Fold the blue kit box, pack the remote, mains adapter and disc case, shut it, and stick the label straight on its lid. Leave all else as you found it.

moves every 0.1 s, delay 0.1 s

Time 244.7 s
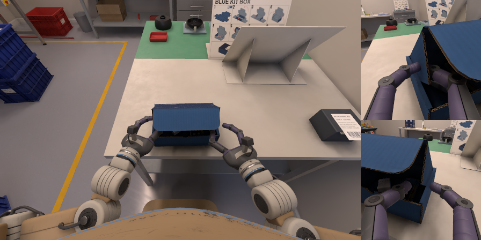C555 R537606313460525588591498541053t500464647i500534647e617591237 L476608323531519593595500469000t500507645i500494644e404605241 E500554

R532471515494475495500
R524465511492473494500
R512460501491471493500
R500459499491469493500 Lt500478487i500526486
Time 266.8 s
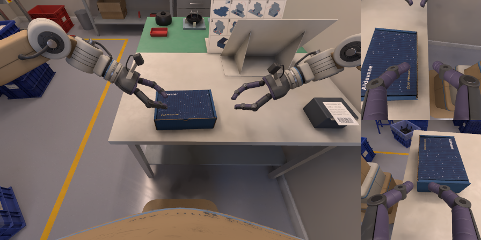C555 R547597333418557497496500600024t500479646i500520647e618545280 L485591330579561492504483402038t500528646i500473647e394547291 E500554

R543506488513507518500
R556508484517510521500
R556508483517512519500
R554508484518514517500
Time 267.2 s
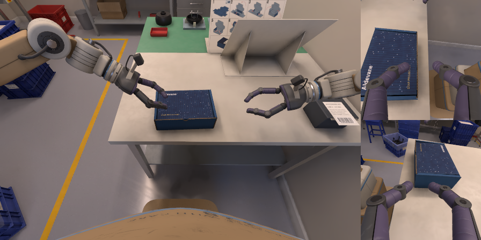C555 R563599329408537514508483598026t500478646i500521647e632554260 L485591330579561492504483402038t500528646i500473647e393547292 E500554

R552508485519515514500
R553508485520517511500
R552507486520518508500
R552508485521519505500
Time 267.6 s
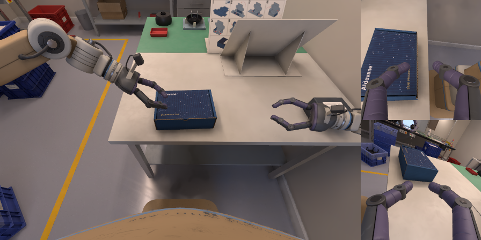C555 R589602324411511544536459584026t500478646i500521647e637559241 L485591330579561492504483402038t500528646i500473647e394547292 E500554

R550509485520520502500
R551510485520522498500e492526475
R551509486520522494500
R551509486520522490500
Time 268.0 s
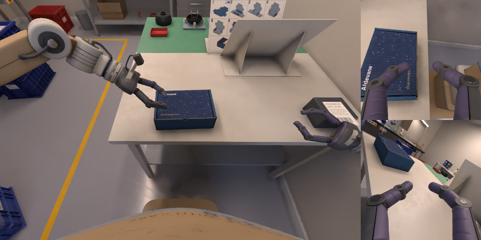C555 R608606320425499566553440560026t500478646i500521647e635567230 L485591330579561492504483402038t500528646i500473647e394547292 E500554

R550510487518522487500
R550510488517522483500
R549510489516521479500
R550510490514519474500
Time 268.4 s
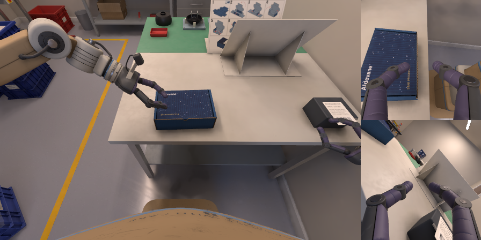C555 R630610315447494584550417526026t500478646i500521647e630577224 L485591330579561492504483402038t500528646i500473647e394547292 E500554

R550510490512518471500
R551510491510517467500
R547510492508515467500
R530506494504509478500e493509519
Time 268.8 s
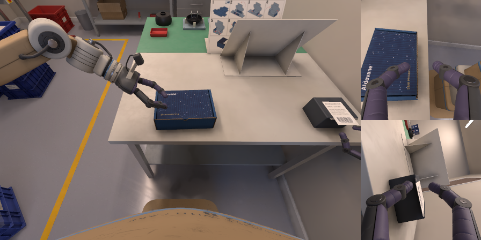C555 R651615312466498594513401503026t500478646i500521647e626582229 L485591330579561492504483402038t500528646i500473647e394547292 E500554

Re496504510
R501499499
hold
hold
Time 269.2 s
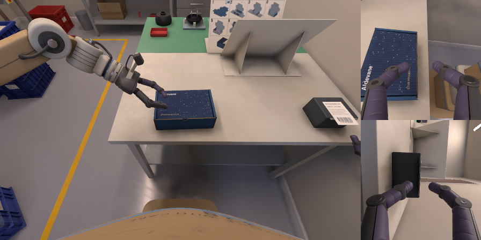C555 R657617311471500596500400500026t500478646i500521647e625583231 L485591330579561492504483402038t500528646i500473647e394547292 E500554

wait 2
R499498500
hold
R499497500
hold
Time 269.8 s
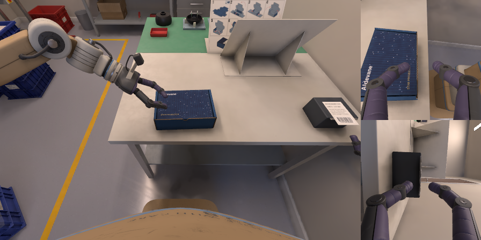C555 R657617311471500596500400500026t500478646i500521647e625583232 L485591330579561492504483402038t500528646i500473647e394547292 E500554

hold
hold
R494498513t500501500i500499500
R490498526501501499500
